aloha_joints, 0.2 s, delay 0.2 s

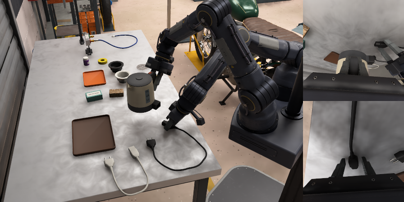R joints -57 88 34 54 -74 71 98, 337 360 867, 45 3 -89, -7 100 0, 46. L joints -12 34 -8 96 -55 72 128, 478 322 977, -4 59 -81, -100 -6 0, 20. Torso joints 513. Camera -242 1110 1661, 55 -60 -58, -74 -67 -2
[-0.202, 0.586, -0.133, 1.678, -0.962, 1.260, 2.227, 0.18, -0.993, 1.529, 0.587, 0.934, -1.293, 1.247, 1.709, 0.42, 0.513]

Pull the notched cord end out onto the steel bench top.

[-0.207, 0.588, -0.135, 1.677, -0.968, 1.268, 2.232, 0.00, -0.992, 1.516, 0.590, 0.936, -1.287, 1.256, 1.702, 0.42, 0.514]
